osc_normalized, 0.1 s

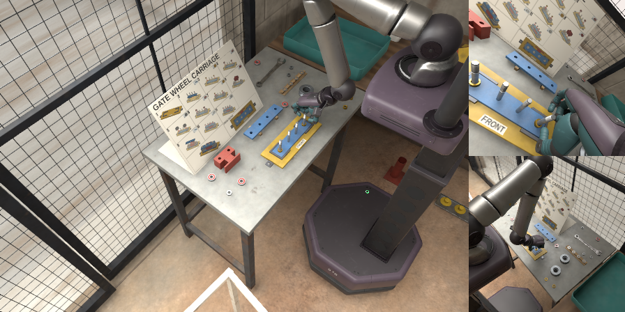R 357 68 848, 0 0 -100, 100 0 0, 19, tips 17 23 107, 17 71 108, 6 44 76, -10 40 65, -22 40 58. Base. Camera -74 897 1883, 41 -42 -81, -76 -65 -6

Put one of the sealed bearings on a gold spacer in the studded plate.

[0.054, -0.060, 0.022, 0.000, 0.000, 0.000, 0.49, 0.000, 0.000, 0.000, 0.000, 0.000, 0.000, 0.000, 0.000, 0.000, 0.000, 0.000, 0.006, 0.006, -0.001, 0.007, 0.000, 0.000, 0.000]
